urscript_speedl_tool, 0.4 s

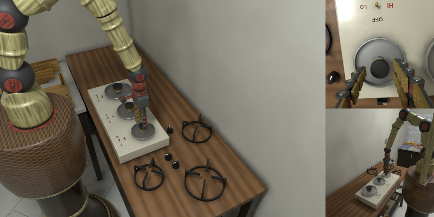R -106 867 903, 0 100 0, -44 0 90, 51. Base. Camera 1008, -1 66 76, 100 1 0

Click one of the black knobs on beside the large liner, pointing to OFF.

speedl(in_tool([-0.046, -0.118, -0.039, 0.00, -0.01, 0.31]), a=5)
rq_move(205)
set_base([0.000, 0.000, 0.000])
